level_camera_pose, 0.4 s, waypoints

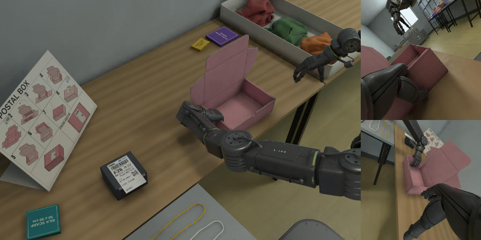R 505 922 1048, 0 100 0, -100 0 2, 81, tips 13 -11 103, 18 88 105, 3 89 105, -10 90 102, -23 87 86. L 150 1060 913, 17 98 11, -82 20 -53, 5, tips 13 -30 104, 17 -48 106, 4 -47 105, -10 -46 102, -23 -47 92. Base. Camera 1076, 1 74 67, 100 -1 0
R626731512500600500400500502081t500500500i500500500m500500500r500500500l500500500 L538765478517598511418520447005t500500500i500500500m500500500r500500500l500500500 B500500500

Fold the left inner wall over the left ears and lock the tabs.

Ri500501500l500501500 L538765478518598511418521447010t500503500i500497500m500497500r500496500l500497500
